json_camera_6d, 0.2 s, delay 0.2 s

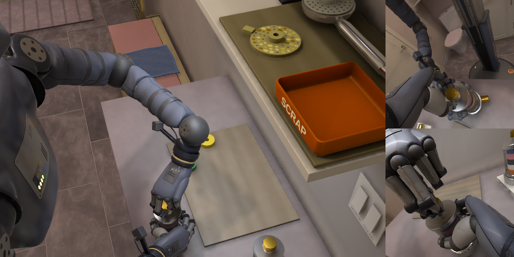R -64 243 1245, -22 -33 92, 97 -20 16, 59, tips 16 8 124, 22 80 125, 5 83 125, -12 84 122, -27 81 110. L -66 196 1188, 2 70 71, 59 -58 55, 23, tips 14 -29 124, 23 -67 125, 6 -66 125, -10 -41 57, -22 -42 51. Camera 1140, -2 -70 -72
{"right": {"position": [-0.064, 0.243, 1.245], "rotation": [-0.130, -0.922, -0.365, 0.967, -0.200, 0.160], "gripper": 0.059, "thumb": [0.016, 0.008, 0.124], "index": [0.022, 0.080, 0.125], "middle": [0.005, 0.083, 0.125], "ring": [-0.012, 0.084, 0.122], "little": [-0.027, 0.081, 0.110]}, "left": {"position": [-0.066, 0.196, 1.188], "rotation": [-0.804, -0.410, 0.430, 0.594, -0.584, 0.553], "gripper": 0.023, "thumb": [0.014, -0.029, 0.124], "index": [0.023, -0.067, 0.125], "middle": [0.006, -0.066, 0.125], "ring": [-0.010, -0.041, 0.057], "little": [-0.022, -0.042, 0.051]}}

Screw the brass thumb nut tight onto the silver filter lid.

{"right": {"position": [-0.064, 0.247, 1.248], "rotation": [-0.129, -0.924, -0.359, 0.966, -0.198, 0.164], "gripper": 0.044, "thumb": [0.011, 0.044, 0.117], "index": [0.021, 0.065, 0.123], "middle": [0.005, 0.072, 0.123], "ring": [-0.012, 0.079, 0.121], "little": [-0.027, 0.081, 0.110]}, "left": {"position": [-0.067, 0.195, 1.190], "rotation": [-0.801, -0.417, 0.429, 0.598, -0.581, 0.551], "gripper": 0.008, "thumb": [0.015, -0.035, 0.122], "index": [0.023, -0.063, 0.124], "middle": [0.006, -0.062, 0.123], "ring": [-0.011, -0.042, 0.057], "little": [-0.021, -0.041, 0.052]}}
